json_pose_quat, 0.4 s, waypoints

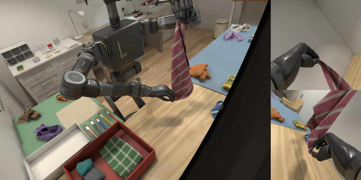R 425 -51 976, 30 36 -88, 57 68 47, 15, tips 15 32 124, 21 62 125, 4 62 125, -13 62 122, -28 64 109. L 435 36 1381, 53 -53 -67, -47 47 -74, 0, tips 14 -43 124, 20 -54 126, 4 -51 126, -12 -47 121, -28 -49 110. Base. Camera 844 -559 1619, -63 44 -64, 67 72 -17
{"right": {"position": [0.425, -0.051, 0.976], "rotation": [0.082, 0.332, 0.912, 0.228], "gripper": 0.015, "thumb": [0.015, 0.032, 0.124], "index": [0.021, 0.062, 0.125], "middle": [0.004, 0.062, 0.125], "ring": [-0.013, 0.062, 0.122], "little": [-0.028, 0.064, 0.109]}, "left": {"position": [0.435, 0.036, 1.381], "rotation": [0.156, -0.349, 0.844, -0.377], "gripper": 0.000, "thumb": [0.014, -0.043, 0.124], "index": [0.020, -0.054, 0.126], "middle": [0.004, -0.051, 0.126], "ring": [-0.012, -0.047, 0.121], "little": [-0.028, -0.049, 0.110]}, "base": [0.000, 0.000, 0.000]}

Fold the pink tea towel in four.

{"right": {"position": [0.419, -0.058, 0.980], "rotation": [0.080, 0.328, 0.912, 0.232], "gripper": 0.022, "thumb": [0.015, 0.027, 0.124], "index": [0.021, 0.067, 0.125], "middle": [0.004, 0.067, 0.125], "ring": [-0.013, 0.068, 0.122], "little": [-0.028, 0.070, 0.110]}, "left": {"thumb": [0.017, -0.064, 0.115], "index": [0.020, -0.039, 0.120], "middle": [0.005, -0.044, 0.123]}}
